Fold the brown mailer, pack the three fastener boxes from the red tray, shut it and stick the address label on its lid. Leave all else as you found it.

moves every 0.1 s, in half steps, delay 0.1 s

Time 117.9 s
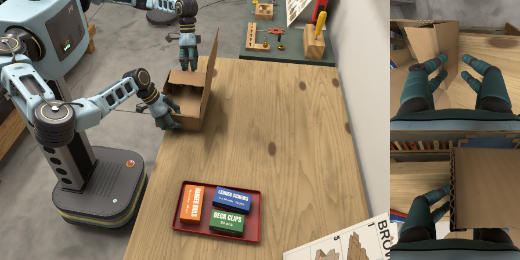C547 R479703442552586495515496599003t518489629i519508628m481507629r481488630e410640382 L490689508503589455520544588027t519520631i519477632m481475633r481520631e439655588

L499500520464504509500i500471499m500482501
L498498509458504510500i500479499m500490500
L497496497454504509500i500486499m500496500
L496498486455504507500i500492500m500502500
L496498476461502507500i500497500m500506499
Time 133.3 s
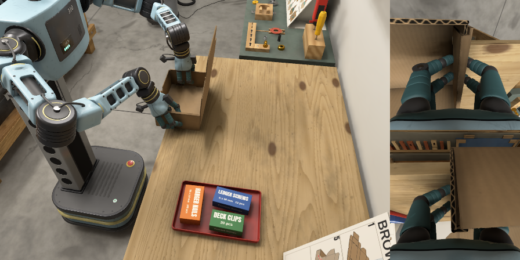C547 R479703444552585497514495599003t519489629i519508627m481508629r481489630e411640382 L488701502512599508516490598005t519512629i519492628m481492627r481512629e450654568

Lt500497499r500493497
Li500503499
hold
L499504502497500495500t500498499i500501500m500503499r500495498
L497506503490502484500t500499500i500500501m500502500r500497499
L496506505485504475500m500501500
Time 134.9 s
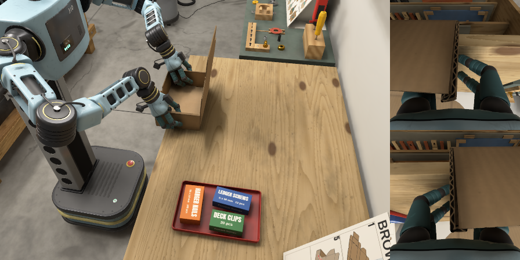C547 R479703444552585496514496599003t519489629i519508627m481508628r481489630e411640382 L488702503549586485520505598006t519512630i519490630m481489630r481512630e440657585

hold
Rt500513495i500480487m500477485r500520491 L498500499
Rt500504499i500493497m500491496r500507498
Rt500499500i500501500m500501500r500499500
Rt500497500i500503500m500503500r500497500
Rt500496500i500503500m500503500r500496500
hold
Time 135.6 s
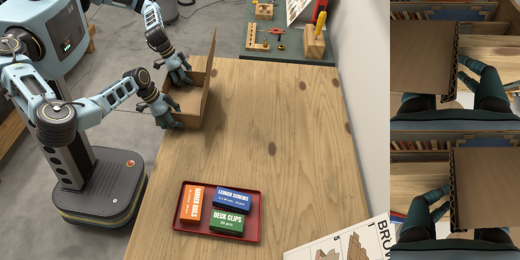C547 R479703444552586497514495599008t519486630i519511627m481511629r481486630e411640382 L488702503549586485520506598006t519512630i519490630m481489630r481512630e440657585

Ri500502500
hold
R498494499i500502500
R498464499
R498428499i500500501
R498398499t500498501i500502502m500504501r500498500
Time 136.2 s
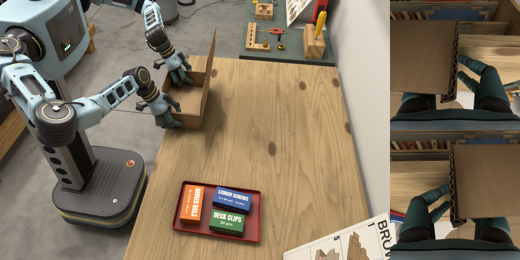C547 R479700444552586497514495599013t519484630i519513627m481512629r481484631e411640382 L488702503549586484520506598006t519512630i519490630m481489630r481512630e440657585

R500390503502500501500t500501501i500502503m500502502r500502500e504448495
R511400514507498511500t500502501i500501503e513454503
R523416526515496520500t500501500i500501501m500499500e526462519
R535440539522494531500t500508497i500489496m500487495r500513495
R542458547526494534500t500503499i500495499m500495499r500504499
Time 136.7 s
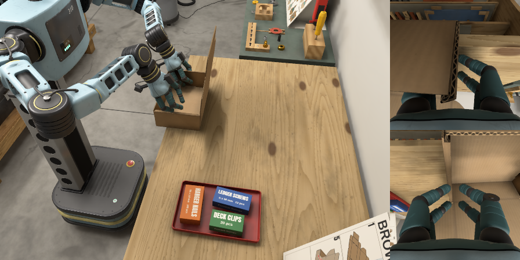C547 R481681446546589501514492599014t519485630i519515630m481514630r481486630e412631382 L488702503549586485520506598006t519512630i519490630m481489630r481512630e440657585

R545470552528492538500t500507498i500489496m500489496r500510496
R544474557529492537500t500496502i500505503m500507503r500494503
R547478572529492537500
R546484589527494533500
R542496609519496524500
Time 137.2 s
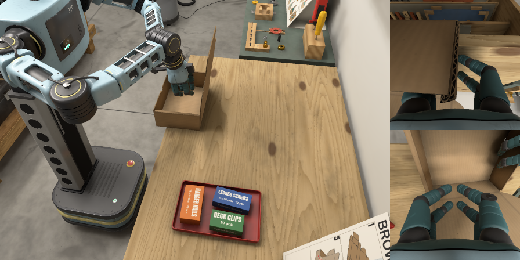C547 R490676458520596521513476596010t519486631i519512631m481512631r481488631e422630392 L488702503549586485520506598006t519512630i519490630m481489630r481512630e440657585

R534506623511498514500
R526516632i500501500
R522520634
R520528625
R515536608
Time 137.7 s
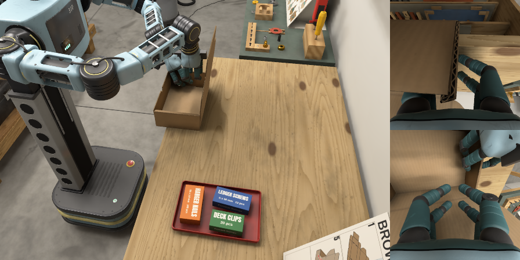C547 R496678484510596528514471595013t519485631i519514631m481514631r481486631e433631415 L488702503549586485520506598006t519512630i519490630m481489630r481512630e440657585

R510546573 Lt500499500i500503499m500504498
R504552539501500496500
R500548513
R499540502
R497532497 Li500502499
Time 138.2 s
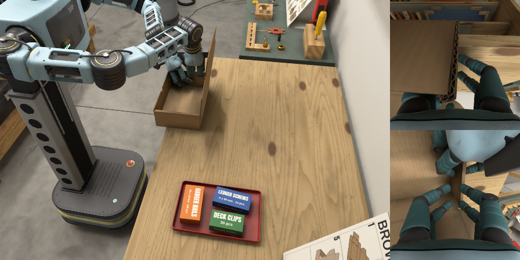C547 R498687496511595528514471595013t519485631i519515631m481514631r481486631e435634429 L488702503549586484520506598006t519512630i519490630m481489629r481512630e440657585

R497530497
R497530497
R498528499i500497501
Lr500495498
hold
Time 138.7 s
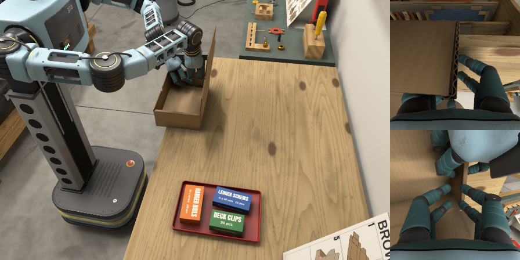C547 R498688496511595530514468594015t519485631i519517630m481514631r481486631e435635429 L487703503549586485520506598007t519512630i519490630m481490629r481512630e440657585

Ri500496502
hold
Ri500495502
hold
R496506492t500495500i500501503m500505500r500494500 Lt500496499i500507498m500508497r500491496
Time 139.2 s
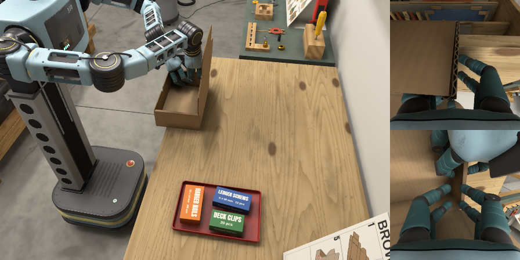C547 R498688496511595531514468594014t519485631i519516630m481514631r481486631e435635429 L487703503549586485520506598007t519512630i519490630m481490629r481512630e440657585

R495472478i500502503 Lt500493498i500510496m500512495r500487494
R490444453i500502502 Lt500493497i500511495m500512494r500486493
R483426419i500501501r500498500
R470432388493500499500i500501499 Lr500487494
R460452369490500500500i500501498 Li500510496
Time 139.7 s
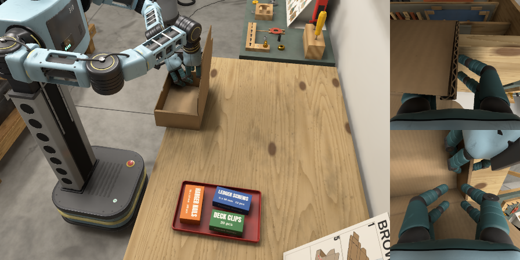C547 R497680488512595528514470594022t519481631i519519633m481519631r481480631e434632422 L488703503549586484520507598005t519511630i519490629m481490629r481511629e440657585

R449474366483502502500
R442494365476502501500i500501499
R435506367472502503500
R431512369469502503500
R435524380471502504500
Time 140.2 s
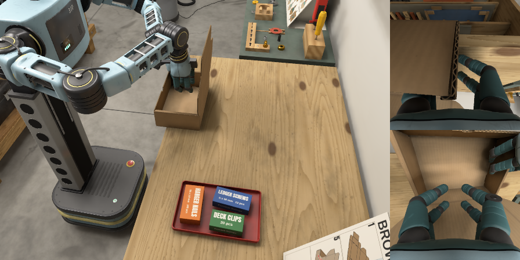C547 R487677461512598516515483597023t519480631i519520631m481519631r481480631e427629400 L488703503549586484520506598005t519511630i519490629m481490629r481511629e440657585

R446540399476502504500
R461558427482502503500
R476572457
R488580480
R495584493
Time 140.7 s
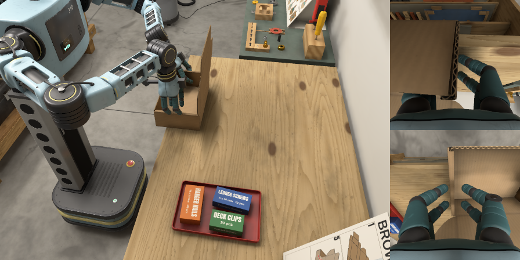C547 R479687444511599502516496599023t519480631i519520631m481519631r481480631e419630389 L488703503549586484520506598005t519511630i519490629m481490629r481511629e440657585

R496570499e500520503
R497544500e502512504
hold
hold
Rt500505500i500495500m500495500r500505500
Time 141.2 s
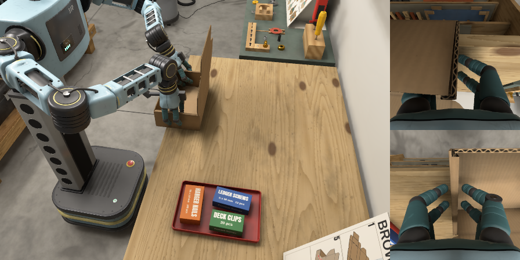C547 R479697444511599502516497599023t519480631i519520631m481519631r481480631e419634389 L488703503549586484520506598005t519511630i519490629m481490629r481511629e440657585

hold
Rt500505500i500495500m500495500r500505500
Rt500505500i500495500m500495500r500506500
Rt500505500i500495500m500495500r500505500
Rt500503500i500495500m500495500r500506500
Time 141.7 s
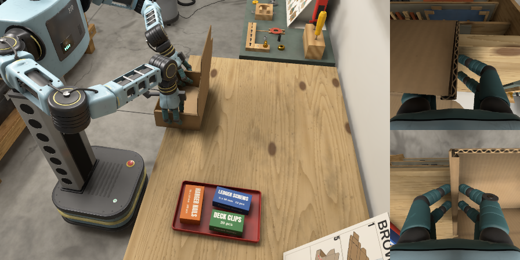C547 R479697444511599502516497599010t519487631i519513631m481513631r481487631e419635389 L488703503549586484520506598005t519511630i519490629m481490629r481511629e440657585

Rt500499500i500495500m500495500r500500499
Rt500503499i500496498m500496498r500505498
Rt500508497i500491496m500491495r500511495
Rt500512495i500486493m500486493r500518492
Rt500512495i500486493m500485493r500518492
hold
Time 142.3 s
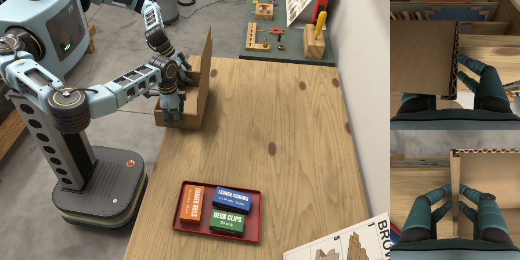C547 R479697444511599502516497599004t519489631i519510631m481510631r481489631e419635389 L488703503549586484520506598005t519511630i519490629m481490629r481511629e440657585

Ri500486493r500516493
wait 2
B503499501
B512494501
B524487501
B535481502
B543476503
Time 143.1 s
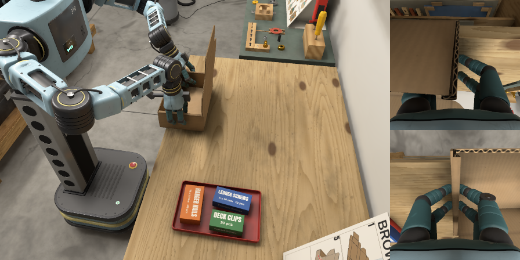C547 R484697440511599501516497599004t519489631i519510631m481510631r481489631e423635386 L493702499550585484520507598005t519511630i519490629m481491629r481511629e444657582

B548474503
B549473503
B545475502
B538479502
B529485502
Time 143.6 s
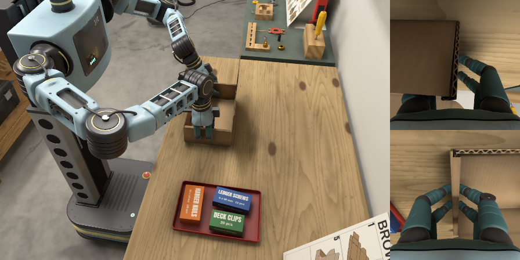C547 R507698423511599502515497599004t519489631i519510631m481510631r481489631e445634369 L515703482549586485519506598005t519512630i519491629m481491629r481511629e464657565

B517491501
hold
hold
hold
hold
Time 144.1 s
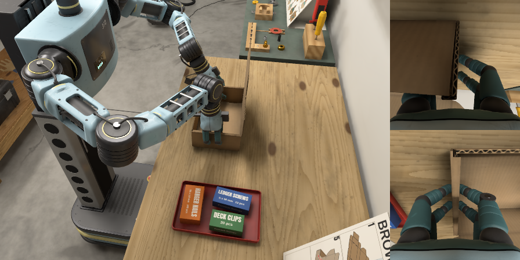C547 R511697419511599502515497599004t519489631i519510631m481510631r481489631e453634363 L520702478550586485518506598005t519512630i519491629m481491629r481511629e471657560

hold
hold
hold
hold
Rt500506498i500492497m500492497r500509497 L497498500t500496499i500505498m500506497r500493497
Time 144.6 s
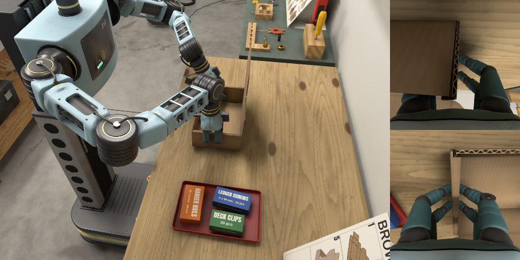C547 R512697419511599502515497599004t519489631i519510631m481510631r481489631e453635363 L520703478549586485518506598005t519512630i519491629m481491629r481511629e471657560

Rt500501500i500499500m500499500r500501500 Lt500499500i500501500m500501500r500499500
Rt500498500i500502500m500502500r500498500 Lt500502500i500498500m500498500r500502500
Rt500496500i500504500m500504500r500496500 Lt500504500i500496500m500496500r500504500
Rt500492499i500508499m500508499r500493499 Li500496500
Rt500493500i500508500m500508500r500493500
Rt500496500i500505500r500495500 Lt500502501i500496501m500496501r500502501
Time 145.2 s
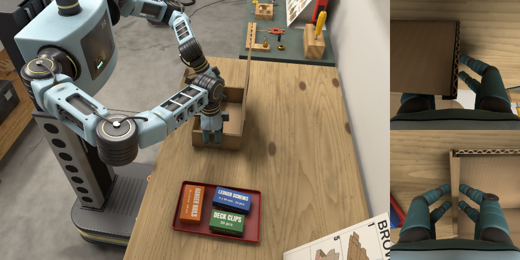C547 R512697419511599502515497599017t519483631i519516631m481516631r481484631e453634363 L520702478550586485518506598013t519516630i519487630m481487629r481515630e471657560

Rm500502500r500498500 Lt500503501i500495501m500496502r500503501
R497482500t500490500i500511500m500511500r500489500 L499484502t500509501i500490501m500490502r500509501
R494446501t500478500i500522500m500522500r500478500 L497450500i500490501m500491501
R490418487499500502500t500468500i500532500m500532500r500468500 L499418502
R480410458498498506500t500464500i500537500m500537500r500463500 L497398500502502501500m500496500r500503500
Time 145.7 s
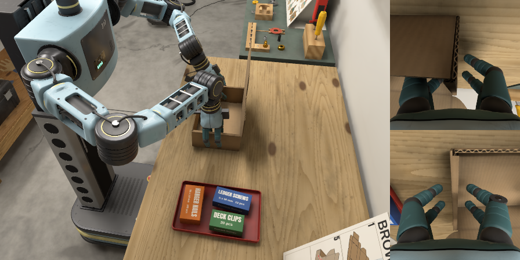C547 R512693419511599502515497599051t519465631i519533631m481533632r481467632e453633363 L520698478550585485518506598031t519524631i519477631m481477631r481523631e471656560

R472426420498496512500t500476500i500528499m500528499r500472499 L501398508502510507500t500509500i500490500m500490500r500510500
R465454381499496514500t500487499 L504410521507524516500t500515500i500485500m500484500r500515500
R459480358497496516500i500507499 L509428536513540526500
R456500351497496513500 L512446546516552534500
R454514354497498510500 L514458553517560540500r500504500
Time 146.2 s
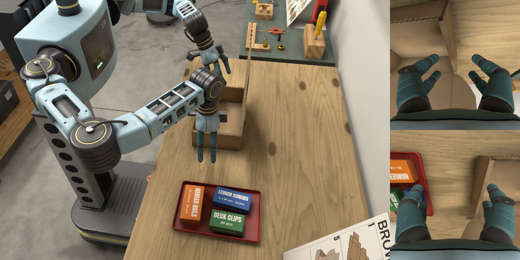C547 R506682400504600501513499599112t519434631i519566631m481565631r481435631e444628354 L521681482539590483532504595060t519539631i519462631m481462631r481537631e474649561

R453524358 L514464553518564541500
R452528360 L515466554517566540500
R452532363 L514468553516566534500
R458526381499500502500 L514470550513570529500
R472518423 L513474547509572520500
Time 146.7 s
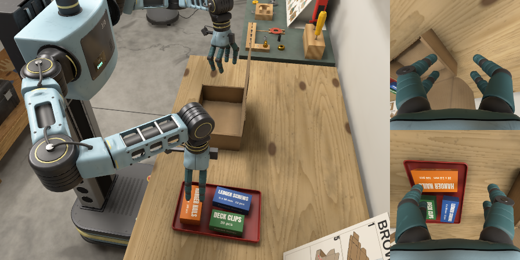C547 R497687371500600500512500599112t519434631i519566631m481566631r481434631e427629344 L523674493506599484569507572063t519540631i519461631m481460631r481540631e476642562

L513476544506574512500
L513478541502574501500
L511480537495574493500
L511480534490574487500
R496498502 L509480530487574484500
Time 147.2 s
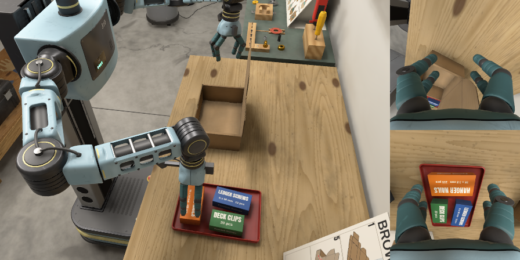C547 R495689364500600500512500599112t519434631i519566631m481566631r481434631e421630342 L526669501494599486595510529063t519540631i519460631m481460631r481540631e478638560

L508482528485574483500
L508486525487562484500
L506490515490540490500
hold
hold
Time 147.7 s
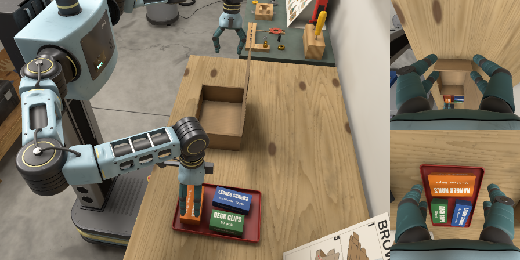C547 R495688364500600500512500599112t519434631i519566631m481566631r481434631e421630342 L528666506496598480599501486063t519540631i519460631m481460631r481540631e475637565

hold
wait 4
R496500499
hold
hold
hold
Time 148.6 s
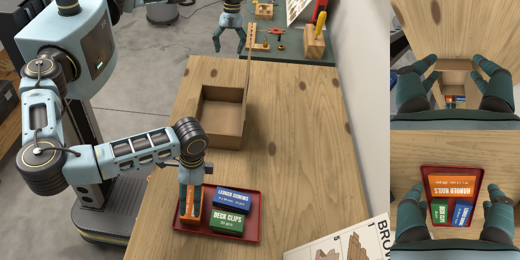C547 R495689364500600500512500599112t519434631i519566631m481566631r481434631e421630342 L528666506496598479599500485063t519540631i519460631m481460631r481540631e475637565

R497520495500502500500
R493542489
R493556489500504500500e500506500
R495556491
R498550496
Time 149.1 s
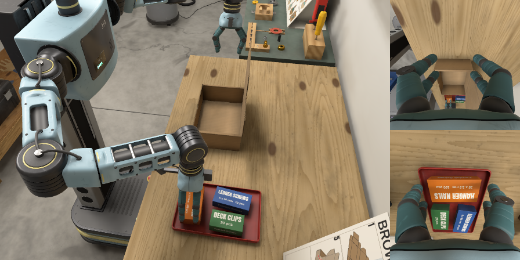C547 R494695363500600500513500599112t519434631i519566631m481566631r481434631e421631342 L528666506496598479599500485063t519540631i519460631m481460631r481540631e475637565

R498546499t500505500i500495500m500495500r500505500
R497532500
Rt500504500i500495500m500495500
Rt500503501i500495502m500494502r500504501
Rt500510503i500484505m500483505r500515504 L497500500
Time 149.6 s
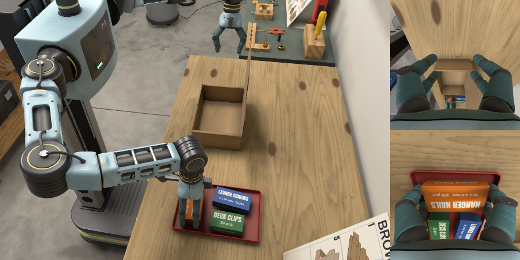C547 R494702362500600500514500599110t519437631i519564630m481564630r481437631e421632342 L528666506497598479599500485063t519540631i519460631m481460631r481540631e475637565

Rt500517504i500473505m500473505r500526505
R497498500t500519504i500470505m500470505r500529505
R497474500m500470504
R499444504
R507420526
R516412557
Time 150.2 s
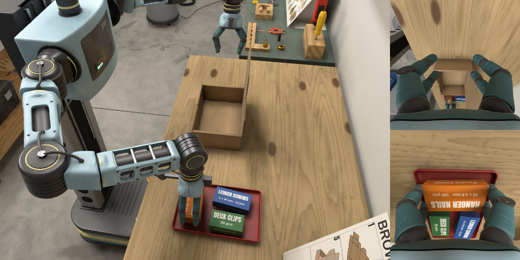C547 R494698362500600500514500599107t519439632i519562632m481562631r481439632e421632342 L528667505496598479599501485063t519540631i519460631m481460631r481540631e475637565

R528420592
R536434620
R544448636500496500500
R543456643500488500500
R538464647500470500500e595486557
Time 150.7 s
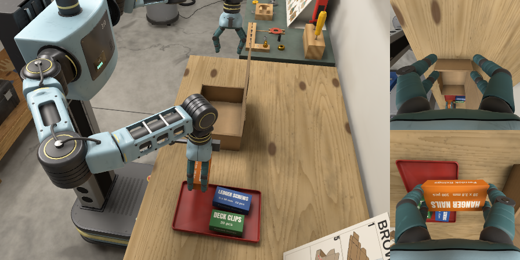C547 R501684383500600500513501599107t519439632i519562632m481562631r481439632e431629346 L528666506496598479599500485063t519540631i519460631m481460631r481540631e475637565

R529474651501448498500 Le499496502
R522482647501428498500
R519490642501414498500
R516494639500406500500
R517496638502404501500
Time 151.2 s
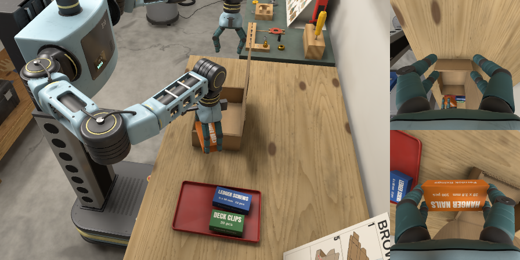C547 R507680412500600499471501596107t519439632i519562632m481562631r481439632e449627359 L528666506497598479599500485063t519540631i519460631m481460631r481540631e475637565

R517496638503404500500
R515496636503404500500
R514496638501402498500
R515496636501404498500
R521498633501410498500
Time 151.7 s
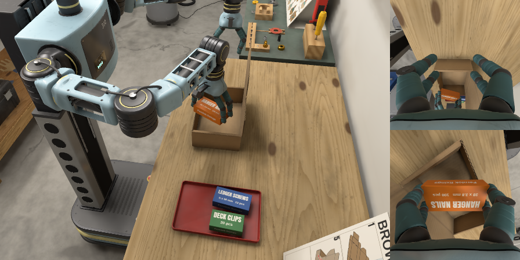C547 R510680440499600499417499556107t519439632i519562632m481562631r481439632e462627378 L528667506496598479599500485063t519540631i519460631m481460631r481540631e475637565

R530502625503422497500
R542506607503444497500
R549510582
R540508548
hold
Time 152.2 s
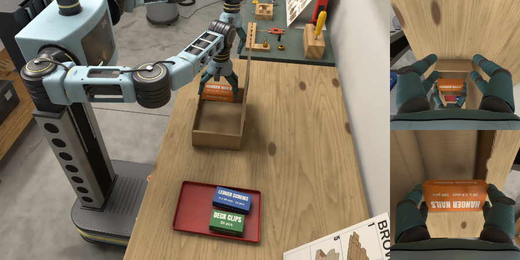C547 R518681463499600500401499516107t519439632i519562632m481562631r481439632e469627402 L528667506496598479599500485063t519540631i519460631m481460631r481540631e475637565

hold
hold
hold
R498496499
hold
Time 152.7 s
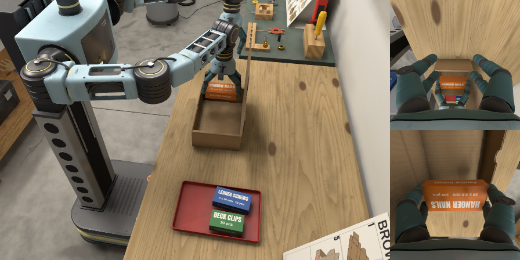C547 R520682465500600500401500516107t519439632i519562632m481562631r481439632e469627407 L528666506496598479599500485063t519540631i519460631m481460631r481540631e475637565

hold
R500516497
R500538497
R500560497500498500500
R498568499
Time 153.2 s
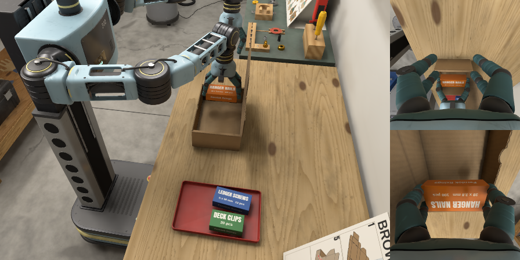C547 R520686465500600500401500516107t519439632i519562632m481562631r481439632e469628407 L528667506496598479599500485063t519540631i519460631m481460631r481540631e475637565

R498570499
R497566497
R496556499
R497546497t500514503i500478504m500478504r500521504
R497530497t500505501i500493502m500493502r500507502
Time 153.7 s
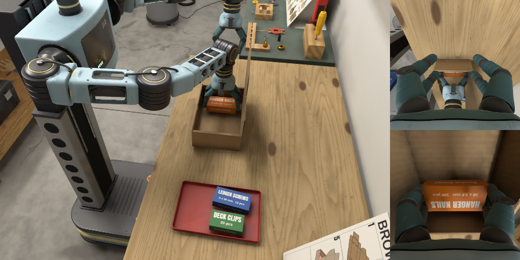C547 R521700465500600500401500515107t519439632i519562632m481562631r481439632e469635409 L528667506496598479599500485063t519540631i519460631m481460631r481540631e475637565

Rt500499500i500501500m500501500r500499500
Rt500497500i500502500m500503500r500498500
hold
hold
R496494499
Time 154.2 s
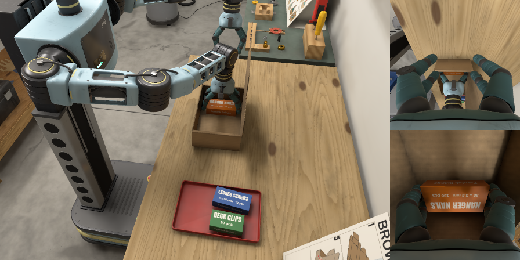C547 R521703465500600500401500515112t519435631i519566631m481566631r481435631e468637409 L528667506496598479599500485063t519540631i519460631m481460631r481540631e475637565

R494462498i500499501m500499501r500501501
R491428498
R493400496
R489394488500502500500t500499500r500499500
R482412449
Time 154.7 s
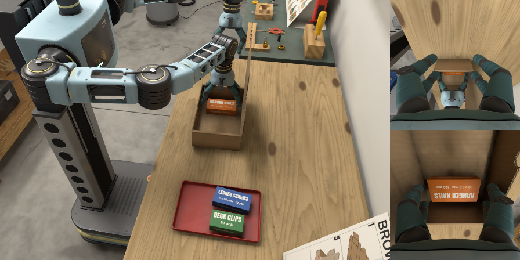C547 R520692465500600500401500515112t519435631i519565632m481565631r481436632e469633407 L528667506496598479599500485063t519540631i519460631m481460631r481540631e475637565

R475440407500506500500i500501500m500501500r500499499
R468466368499508502500
R463484349500508503500
R461492342500508503500r500499500
R461496342500508503500r500499500
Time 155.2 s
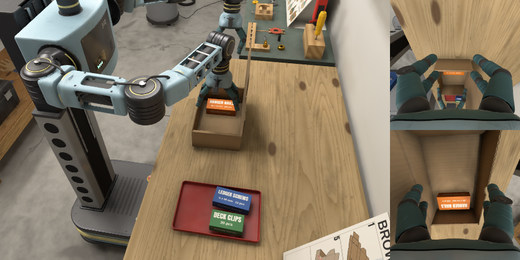C547 R515682444501600500402501519112t519434631i519566632m481566631r481435631e466627388 L528667506496598479599500485063t519540631i519460631m481460631r481540631e475637565

R461498342499508502500
R463498340499508502500
R463500340499508502500
R461500339499508502500
R461500339499508502500
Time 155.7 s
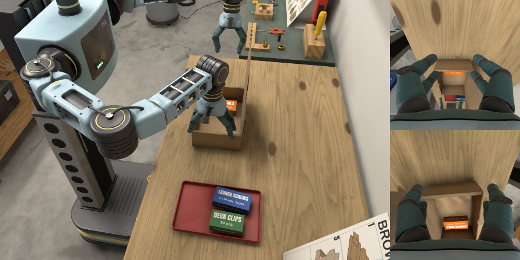C547 R508681412501600500403501524112t519434631i519566632m481567631r481434631e453627362 L528667506496598479599500485063t519540631i519460631m481460631r481540631e475637565

R465500340499508502500
R478504343499508502500
R500510348499508502500
R537518370499506502500
R569526394499504502500
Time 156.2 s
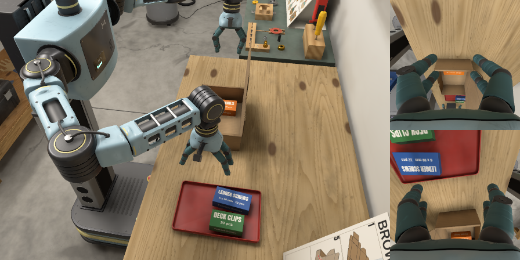C547 R505682381501600501405500530112t519434631i519566632m481567631r481434631e436628348 L528666506497598479599500485063t519540631i519460631m481460631r481540631e475637565

R594534417
R600536434
R575528458
R541514479
hold
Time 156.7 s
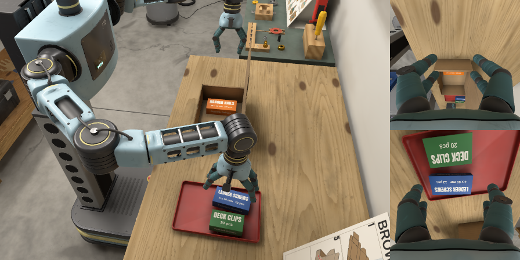C547 R522688366499600501405498531112t519434631i519566632m481566631r481434631e445630355 L528667506496598479599500485063t519540631i519460631m481460631r481540631e475637565

hold
hold
hold
R500500500
R499504502
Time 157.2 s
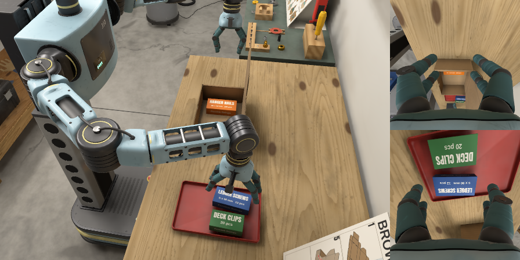C547 R523688365500600500405500531112t519434631i519566632m481566631r481434631e446630356 L528666506496598479599500485063t519540631i519460631m481460631r481540631e475637565

R501522506
R501542511
R501554511
R501554508
R499552504
